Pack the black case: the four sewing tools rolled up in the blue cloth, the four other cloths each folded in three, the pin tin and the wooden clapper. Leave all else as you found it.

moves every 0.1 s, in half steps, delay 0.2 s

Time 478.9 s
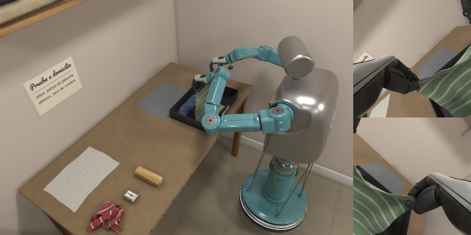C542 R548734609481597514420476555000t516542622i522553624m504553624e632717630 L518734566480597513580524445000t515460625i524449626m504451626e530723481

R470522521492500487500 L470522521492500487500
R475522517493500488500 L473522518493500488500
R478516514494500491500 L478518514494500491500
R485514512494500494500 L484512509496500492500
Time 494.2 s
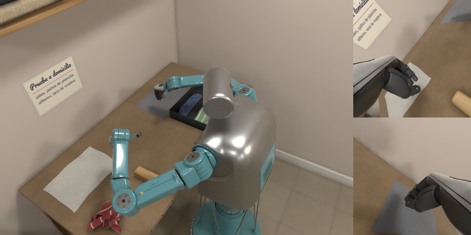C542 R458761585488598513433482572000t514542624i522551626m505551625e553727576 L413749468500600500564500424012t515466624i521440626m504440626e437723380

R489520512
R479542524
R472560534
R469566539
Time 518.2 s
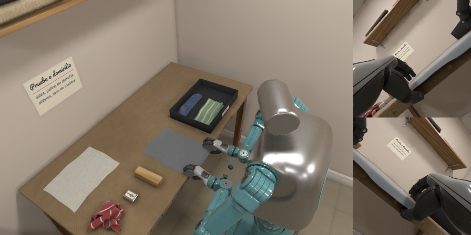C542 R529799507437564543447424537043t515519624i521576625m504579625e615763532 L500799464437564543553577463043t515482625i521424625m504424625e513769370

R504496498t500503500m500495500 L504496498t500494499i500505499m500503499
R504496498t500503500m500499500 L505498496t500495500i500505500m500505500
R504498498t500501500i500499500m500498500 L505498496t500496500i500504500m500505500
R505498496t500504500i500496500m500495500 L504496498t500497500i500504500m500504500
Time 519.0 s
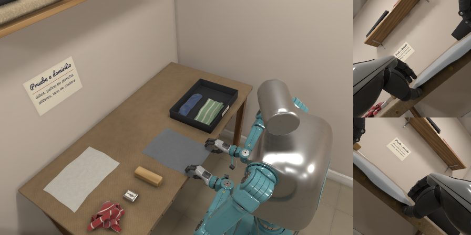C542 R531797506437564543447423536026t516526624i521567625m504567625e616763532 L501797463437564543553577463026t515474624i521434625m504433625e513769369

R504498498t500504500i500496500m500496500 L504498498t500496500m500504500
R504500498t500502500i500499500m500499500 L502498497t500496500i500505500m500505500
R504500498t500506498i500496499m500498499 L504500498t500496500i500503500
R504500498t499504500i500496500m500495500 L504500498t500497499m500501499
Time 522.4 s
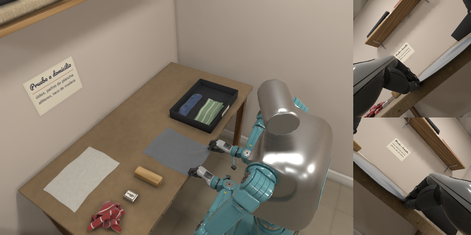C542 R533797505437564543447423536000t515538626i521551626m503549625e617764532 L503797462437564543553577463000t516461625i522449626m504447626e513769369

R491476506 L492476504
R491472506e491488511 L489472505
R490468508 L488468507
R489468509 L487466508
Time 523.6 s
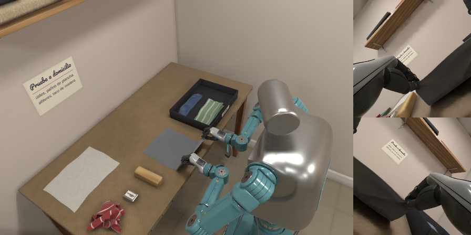C542 R523776512437564543447424536000t515538626i521551626m503549625e613756538 L494776469437564543553576463000t516459625i523449626m504451625e505763372

R466444523 L466444523e476476518
R468442522 L468442522e478474519
R470442521 L470442521e478476519
R472442520 L472442520e478476519
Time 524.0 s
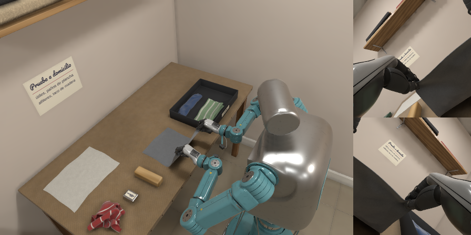C542 R516764516437564543447424536000t515538626i521551626m503549625e608750542 L486764473437564543553577463000t516459625i523449626m504451625e500758376

R475444517 L476444518e480476520
R478444514 L478444514e481476518
R483444511 L481444511e483476515
R486446510 L484446509e485476516
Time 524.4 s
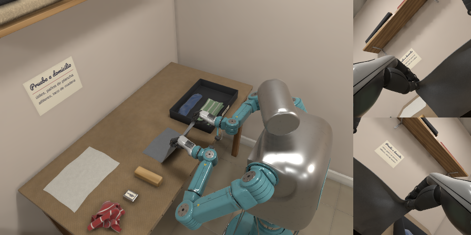C542 R510752521437564543447424536000t515538626i521551626m503549625e604744544 L481752478437564543553577463000t516459625i523449626m504451625e496753380

R486446510 L487446508e485474516
R486446510 L486446510
R487444508 L486444510
R487444508e484468506 L487444508
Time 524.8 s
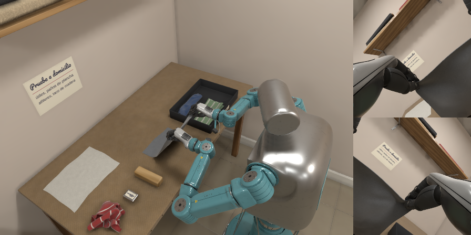C542 R507740523437564543447423536000t515538626i521551626m503549625e601739546 L477740480437564543553577463000t516459625i523449626m504451625e492748384

R490444508e484466506 L488444507
R490444508e484468506 L491444506
R491446506e485472504 L494446506
R492444504e486470503 L494444506
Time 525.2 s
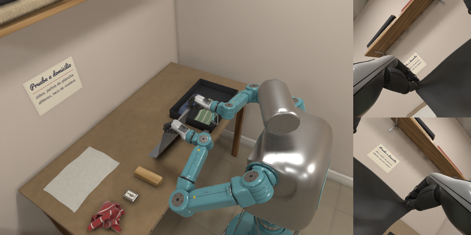C542 R504728524437564543447424536000t515538626i521551626m503549625e598732547 L475729481437564543553577463000t516459625i523449626m504451625e489742388

R496444502e487470501 L493444503
R499446502e487470501 L497444501
R504444498e487470501 L504444498
R512440493e487468501 L512442493502500501500
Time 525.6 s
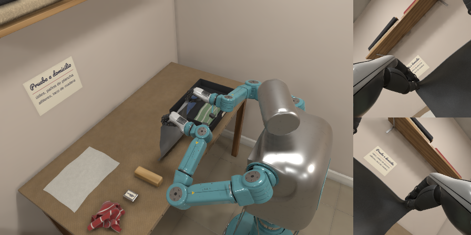C542 R503717525437564543447423536000t515538626i521551626m503549625e595726548 L474717482437564543553577463000t516459625i523449626m504451625e487736392

R522436486501500503500e488466499 L522438486
R528438480502500504500e488466499 L529438481501500503500
R532440478 L532438478502500504500
R532446478502500501500 L532446478
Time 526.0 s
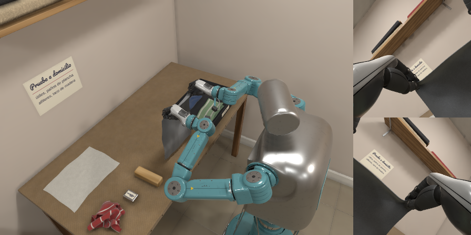C542 R506704523436564544448423536000t515538626i521551626m503549625e592719548 L477704480437564544552577464000t516459625i523449626m504451625e485729396

R527454482502500501500 L527454482502500501500e496466514
R522466486501500503500 L522466486
R513482492 L513480492
R504494498
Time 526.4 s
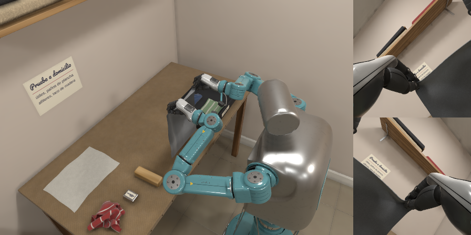C542 R512693519435562544449422535000t515538626i521551626m503549625e590713548 L483693476435562545551579465000t516459625i523449626m504451625e484722399

hold
hold
hold
R500500500
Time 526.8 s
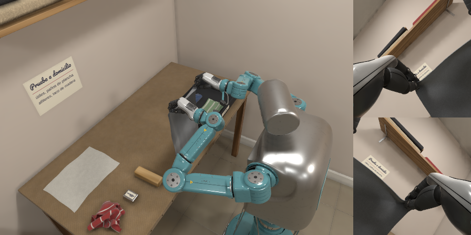C542 R513692518435562544449421535000t515538626i521551626m503549625e589711547 L484692475435562545551578465000t516459625i523449626m504451625e484720400

hold
hold
hold
hold
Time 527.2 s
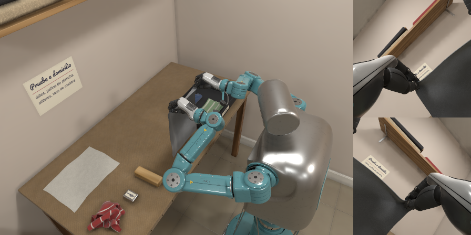C542 R513692518435562544449421535000t514538626i521551626m503549625e589711547 L484692475435562545551578465000t516459625i523449626m504451625e484720400

hold
hold
hold
hold
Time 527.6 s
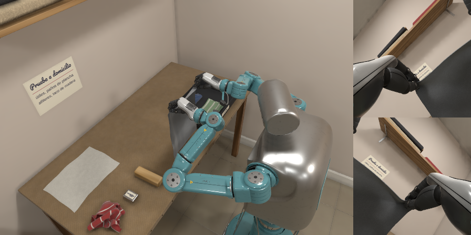C542 R513692518435562544449421535000t514538626i521551626m503549625e589711547 L484692475435562545551578465000t516459625i523449626m504451625e484720400

hold
hold
hold
hold
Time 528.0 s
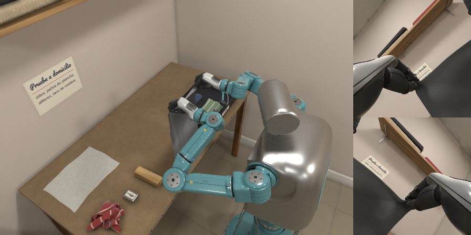C542 R513692518435562544449421535000t514538626i521551626m503549625e589711547 L484692475435562545551578465000t516459625i523449626m504451625e484720400

hold
hold
hold
hold
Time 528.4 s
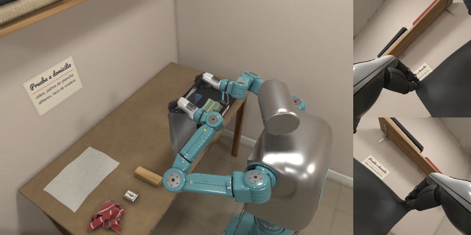C542 R513692518435562544449421535000t514538626i521551626m503549625e589711547 L484692475435562545551578465000t516459625i523449626m504451625e484720400

hold
hold
hold
hold
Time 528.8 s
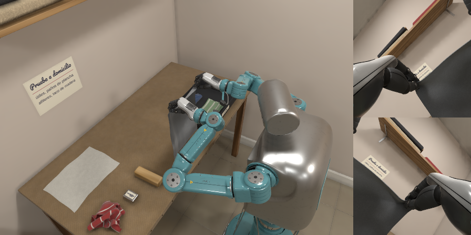C542 R513692518435562544449421535000t514538626i521551626m503549625e589711547 L484692475435562545551578465000t516459625i523449626m504451625e484720400

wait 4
B500496500
B501488500
B503478500
L503500507499500502500 B504467500
B505458500
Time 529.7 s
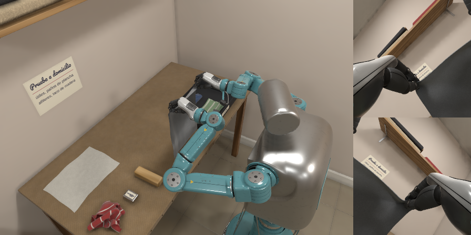C542 R514692519435562544449421535000t514538626i521551626m503549625e590711549 L485692477436562545551578465000t516459625i523449626m504451625e485720402

B505451500
B506445500
L500500500 B507439500
B507436500
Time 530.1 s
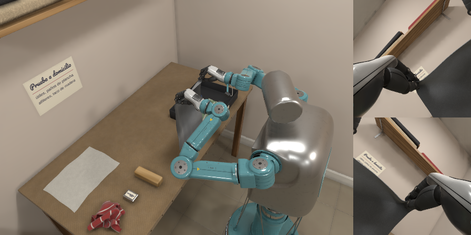C542 R522692535435562544449421535000t514538626i521551626m503549625e598711565 L493692493435562545551579465000t516459625i523449626m504451625e494720418

B507434500
B507433500
B507434500
B507437500
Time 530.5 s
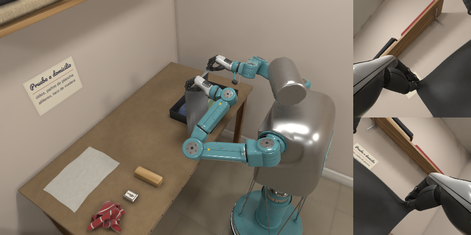C542 R536692560435562544449421535000t514538626i521551626m503549625e611711589 L506692517435562545551579465000t516459625i523449626m504451625e507720442

B507442500
B506448500
B505454500
B504462500
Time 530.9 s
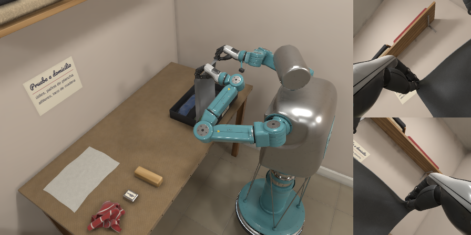C542 R549692585435562544449421535000t514538626i521551626m503549625e625711614 L520692542435562544551579465000t516459625i523449626m504451625e520720467

B503471500
B502481500
B501491500
hold
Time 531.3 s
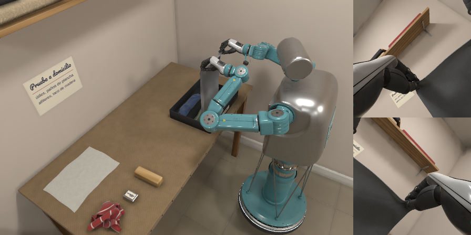C542 R557692600435562544449421535000t514538626i521551626m503549625e633711629 L528692558435562544551579465000t516459625i523449626m504451625e528720482

hold
hold
hold
hold
